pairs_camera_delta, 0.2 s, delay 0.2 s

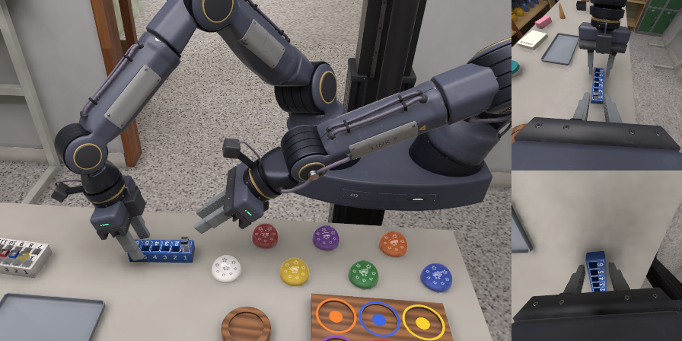R -219 137 833, 26 77 58, 2 -61 79, 44. L -92 86 784, -76 51 40, 1 -61 79, 25. Camera 647, 0 -79 -61

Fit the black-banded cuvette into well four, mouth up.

R: position x=-3 y=+11 z=+8 rotation rx=-0.1 ry=+0.0 rz=+0.1 | L: position x=+0 y=+0 z=+0
